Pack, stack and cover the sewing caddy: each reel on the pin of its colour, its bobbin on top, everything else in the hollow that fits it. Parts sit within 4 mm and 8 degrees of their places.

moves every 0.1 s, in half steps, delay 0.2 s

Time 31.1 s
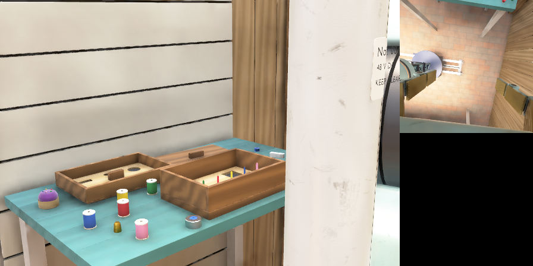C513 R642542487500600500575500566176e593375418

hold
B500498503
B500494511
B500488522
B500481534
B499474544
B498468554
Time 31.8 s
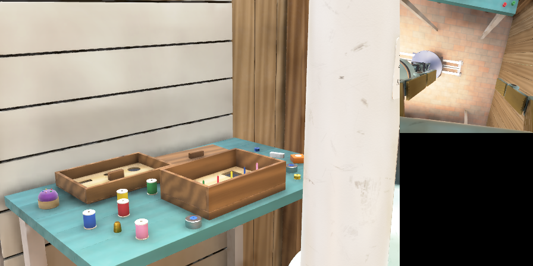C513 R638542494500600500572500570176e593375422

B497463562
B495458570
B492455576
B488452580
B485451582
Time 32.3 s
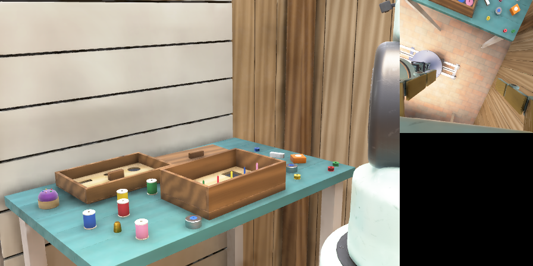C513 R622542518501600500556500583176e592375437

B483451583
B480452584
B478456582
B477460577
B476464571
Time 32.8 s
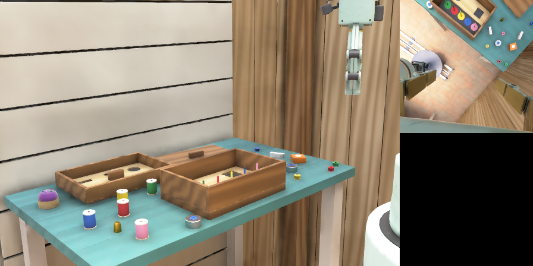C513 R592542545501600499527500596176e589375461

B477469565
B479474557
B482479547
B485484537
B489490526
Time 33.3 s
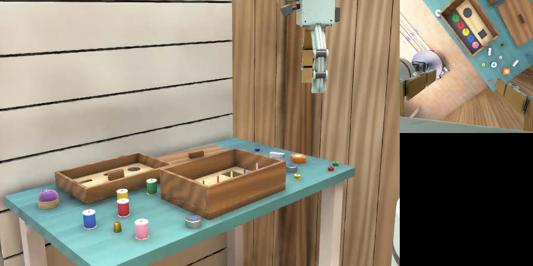C513 R571542553501600500505500600176e587375470

B494495515
hold
hold
hold
hold
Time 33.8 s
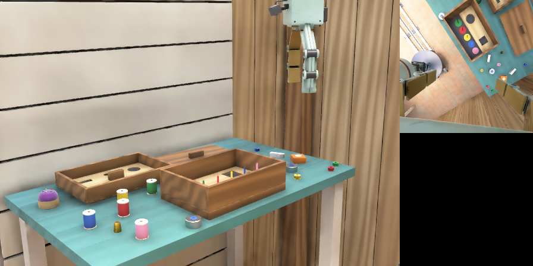C513 R566542554501600500500500600176e587375472

hold
hold
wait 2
R488506492500492500460
R473514484500484500460
R448528468500478500460
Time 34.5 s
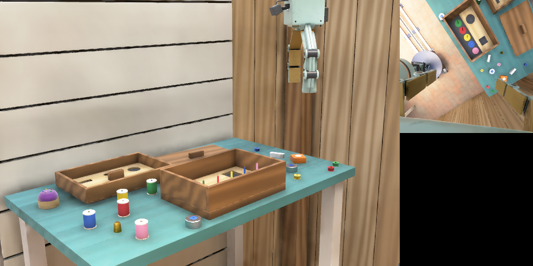C513 R566542554500600500498500600176e587375472

R428540455500478500500
R414546448500480500460
R411546444500484502460
R411546444500484502460
R411546444501486504460
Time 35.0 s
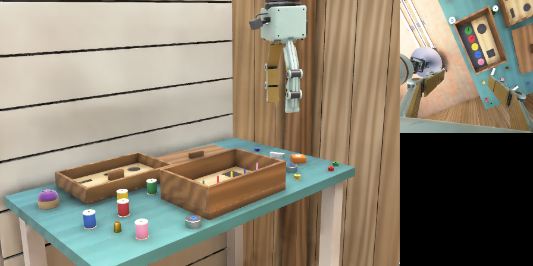C513 R548552543502600500480500598135e575377472

R412546446499486504460
R413546444499488504460
R411548444499488504460
R410548444499488504463
R412546446497488505500
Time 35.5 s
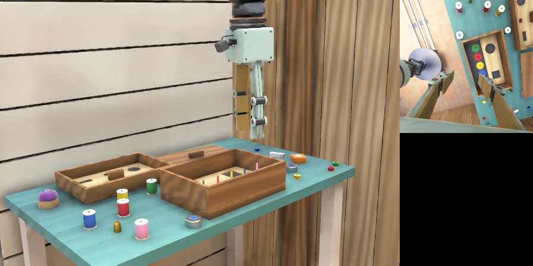C513 R525565528502600501469499595067e559381472

R412546446497488505500
R412548446499488504500
R411548444499488504500
R410548444499488504500
R410546446499486504500
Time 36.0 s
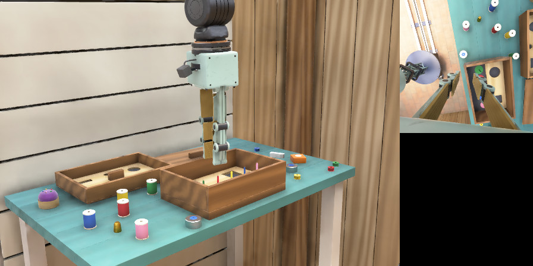C513 R505576515502600501459500591044e544387472

R411546444499486504500
R411548444499486504500
R410548446497486505500
R412546446497482505500
R419542451499480504500
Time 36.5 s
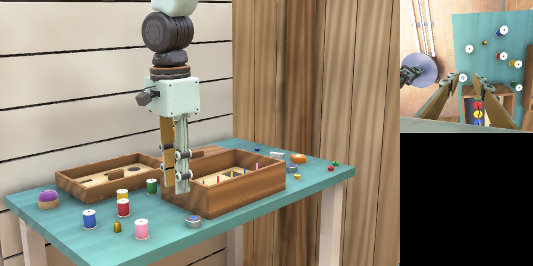C513 R480589499502600501447500585044e519398467

R428536457499480504500
R453526471499482504500
R473514486499486504500
R491504493499492504500
hold
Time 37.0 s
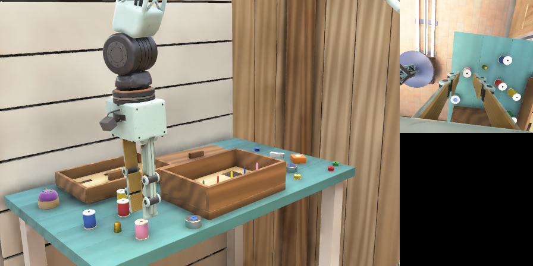C513 R465597490502600501434500575044e506406462

hold
hold
hold
hold
hold
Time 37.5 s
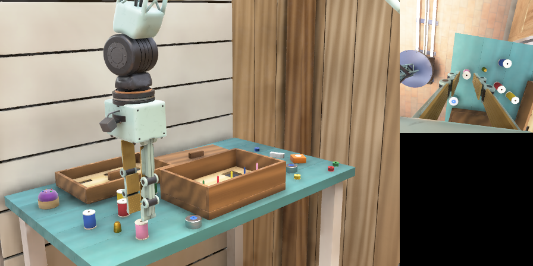C513 R465597490500600501433500575044e507406463

R500522502
R498544502
R498554502
R500542500
R500522500
hold
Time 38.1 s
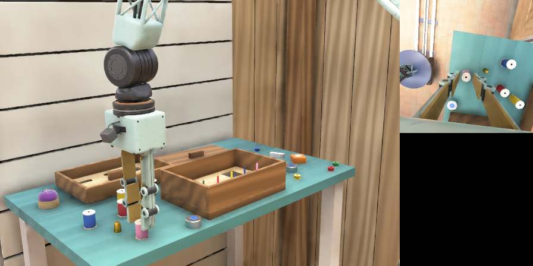C513 R465605490501600500433500575044e502412466

hold
hold
R500500500498500500481
hold
hold
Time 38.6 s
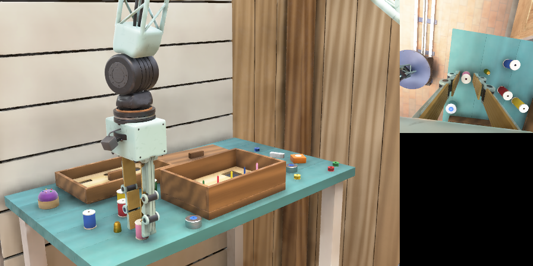C513 R464607490500600500433500575044e501413467

hold
hold
hold
R502496500500500500495
R507474505
R515448516
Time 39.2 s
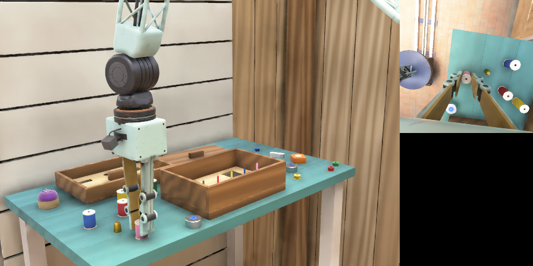C513 R465607490500600500433500575029e501413467

R534432535
R554430554500500500500
R568440570
R575448575
R576462578
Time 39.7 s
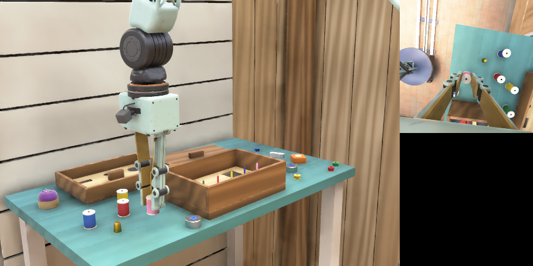C513 R473593498499600500433499574029e513403467

R578468580
R581474582
R583478581
R583480583
R583484583
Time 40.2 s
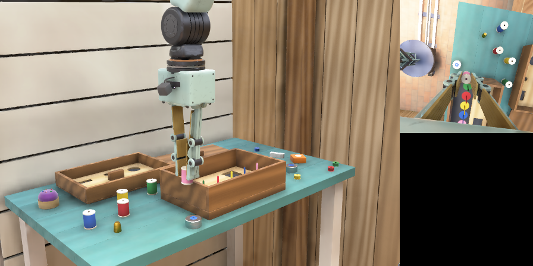C513 R495583521498600499433500574029e535396479

R583488585
R583492583
R583494583
R583498585
R583502585
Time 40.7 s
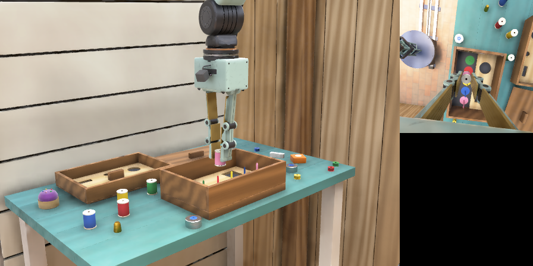C513 R514580540498600499433500574029e547395487

R583508583
R576514577
R566520568
R547526549
R530528532
